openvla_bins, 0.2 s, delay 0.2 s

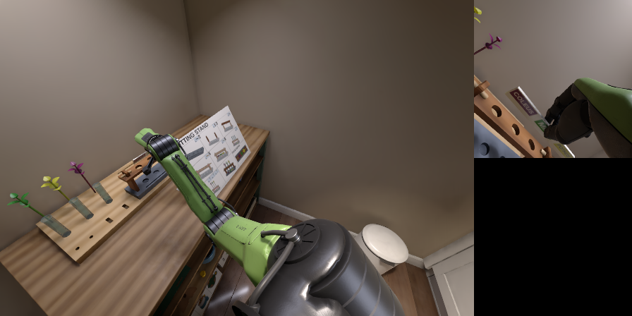R -339 -42 684, -19 22 96, -77 -64 -1, 0, tips 15 39 125, 24 54 126, 6 54 126, -10 43 56. Base. Head -49 40. Camera 639, 0 -76 -64

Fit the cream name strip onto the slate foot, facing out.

129 136 151 134 125 134 0 128 128 128 128 128 128 128 128 128 128 128 128 128 128 128 128 128
